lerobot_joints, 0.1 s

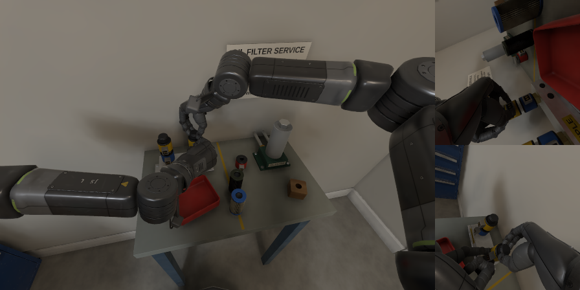R joints 113 34 -100 99 87 -54 28, 538 -47 961, 0 0 -100, 75 66 0, 18, tips 19 30 124, 23 64 125, 5 62 125, -10 43 56, -22 42 51. L joints 92 25 -102 123 0 -64 15, 504 -48 928, 95 6 -31, -6 100 0, 5, tips 16 -31 124, 17 -57 124, 7 -45 62, -10 -43 56, -22 -42 51. Torso joints 216. Base. Head -12 38. Camera 137 -19 1305, 69 -17 -70, -21 -98 3
{"right_j1.pos": 113.0, "right_j2.pos": 34.0, "right_j3.pos": -99.8, "right_j4.pos": 99.2, "right_j5.pos": 86.7, "right_j6.pos": -53.6, "right_j7.pos": 28.0, "right_grip.pos": 19, "right_thumb_x.pos": 19.2, "right_thumb_y.pos": 30.3, "right_thumb_z.pos": 124.3, "right_index_x.pos": 22.8, "right_index_y.pos": 64.4, "right_index_z.pos": 125.4, "right_middle_x.pos": 5.4, "right_middle_y.pos": 62.1, "right_middle_z.pos": 124.9, "right_ring_x.pos": -10.0, "right_ring_y.pos": 43.0, "right_ring_z.pos": 55.9, "right_little_x.pos": -21.7, "right_little_y.pos": 41.7, "right_little_z.pos": 50.8, "left_j1.pos": 91.6, "left_j2.pos": 24.7, "left_j3.pos": -102.3, "left_j4.pos": 123.1, "left_j5.pos": -0.3, "left_j6.pos": -63.6, "left_j7.pos": 14.6, "left_grip.pos": 5, "left_thumb_x.pos": 16.2, "left_thumb_y.pos": -31.4, "left_thumb_z.pos": 124.4, "left_index_x.pos": 16.7, "left_index_y.pos": -57.3, "left_index_z.pos": 124.4, "left_middle_x.pos": 6.8, "left_middle_y.pos": -45.2, "left_middle_z.pos": 62.3, "left_ring_x.pos": -10.4, "left_ring_y.pos": -43.3, "left_ring_z.pos": 55.5, "left_little_x.pos": -22.2, "left_little_y.pos": -41.7, "left_little_z.pos": 50.6, "t1.pos": 215.8, "forward.pos": 0.0, "left.pos": 0.0, "turn_left.pos": 0.0, "pan.pos": -12.4, "tilt.pos": 38.0}

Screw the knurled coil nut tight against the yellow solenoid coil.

{"right_j1.pos": 112.7, "right_j2.pos": 34.1, "right_j3.pos": -99.4, "right_j4.pos": 99.1, "right_j5.pos": 87.6, "right_j6.pos": -53.3, "right_j7.pos": 25.6, "right_grip.pos": 3, "right_thumb_x.pos": 22.9, "right_thumb_y.pos": 63.4, "right_thumb_z.pos": 109.4, "right_index_x.pos": 20.5, "right_index_y.pos": 44.5, "right_index_z.pos": 118.0, "right_middle_x.pos": 5.5, "right_middle_y.pos": 48.0, "right_middle_z.pos": 118.2, "right_ring_x.pos": -10.2, "right_ring_y.pos": 43.3, "right_ring_z.pos": 55.8, "right_little_x.pos": -21.2, "right_little_y.pos": 41.3, "right_little_z.pos": 51.1, "left_j1.pos": 91.5, "left_j2.pos": 24.4, "left_j3.pos": -102.3, "left_j4.pos": 123.0, "left_j5.pos": -0.4, "left_j6.pos": -63.7, "left_j7.pos": 14.7, "left_grip.pos": 0, "left_thumb_x.pos": 21.9, "left_thumb_y.pos": -60.2, "left_thumb_z.pos": 112.2, "left_index_x.pos": 19.4, "left_index_y.pos": -40.6, "left_index_z.pos": 117.5, "left_middle_x.pos": 6.8, "left_middle_y.pos": -45.3, "left_middle_z.pos": 62.2, "left_ring_x.pos": -10.7, "left_ring_y.pos": -43.5, "left_ring_z.pos": 55.4, "left_little_x.pos": -21.7, "left_little_y.pos": -41.7, "left_little_z.pos": 50.5, "t1.pos": 215.8, "forward.pos": -0.2, "left.pos": 0.0, "turn_left.pos": 0.0, "pan.pos": -12.4, "tilt.pos": 38.0}
